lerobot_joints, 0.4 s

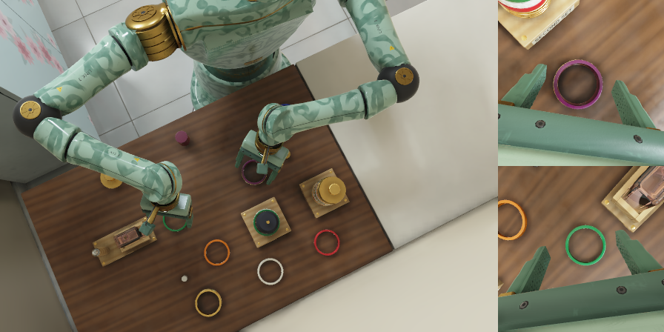R joints 139 69 -123 120 -133 93 54, 535 -375 872, 34 -19 -92, -50 -86 -1, 86. L joints 107 6 -93 104 -138 80 32, 491 -126 844, 32 -39 -87, -76 -65 1, 86. Torso joints 166. Base. Camera 612 -190 1924, -13 5 -99, 36 93 0
{"right_j1.pos": 139.0, "right_j2.pos": 69.5, "right_j3.pos": -122.8, "right_j4.pos": 120.3, "right_j5.pos": -132.8, "right_j6.pos": 92.7, "right_j7.pos": 53.8, "right_grip.pos": 79, "left_j1.pos": 106.9, "left_j2.pos": 5.6, "left_j3.pos": -92.9, "left_j4.pos": 104.3, "left_j5.pos": -137.7, "left_j6.pos": 80.5, "left_j7.pos": 31.6, "left_grip.pos": 78, "t1.pos": 166.4, "forward.pos": 0.0, "left.pos": 0.0, "turn_left.pos": 0.0}

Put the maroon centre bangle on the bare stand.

{"right_j1.pos": 139.0, "right_j2.pos": 69.5, "right_j3.pos": -122.8, "right_j4.pos": 120.3, "right_j5.pos": -132.8, "right_j6.pos": 92.7, "right_j7.pos": 53.8, "right_grip.pos": 79, "left_j1.pos": 104.1, "left_j2.pos": 5.6, "left_j3.pos": -95.0, "left_j4.pos": 104.0, "left_j5.pos": -140.8, "left_j6.pos": 78.5, "left_j7.pos": 33.0, "left_grip.pos": 78, "t1.pos": 166.4, "forward.pos": 0.2, "left.pos": 0.1, "turn_left.pos": 0.0}
